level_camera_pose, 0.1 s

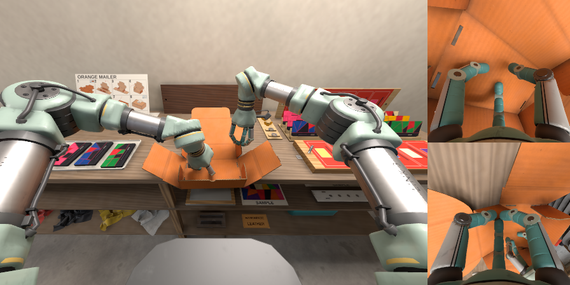R 117 364 475, 1 100 -8, -44 -7 -90, 7, tips 0 -13 143, 9 6 143, -10 6 143. L -32 430 402, 16 92 37, 37 -40 84, 40, tips 0 28 146, 24 -14 146, -24 -14 146. Base. Head 0 37. Camera 453, 0 61 79, 100 0 0
R529591369501600492456493410007t500500500i500500500m500500500 L492607350516592537537460584040t500500500i500500500m500500500 B500500500 E500500

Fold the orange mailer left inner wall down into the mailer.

R529596370501600492456493410002t500505498i493496496m507495496 L492611350515592536537461584068i509488503m478482504
